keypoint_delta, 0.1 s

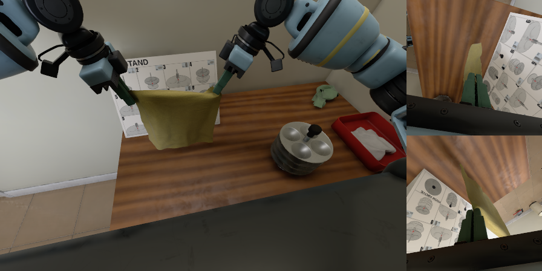R 42 283 375, -47 88 -9, -20 -20 -96, 2. L -195 281 328, 21 98 5, -21 -1 98, 2. Base. Camera 563, 0 80 60, 100 0 0

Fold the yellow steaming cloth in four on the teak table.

R500500500500498496502500504 L500500500501500495499500504 B500500500
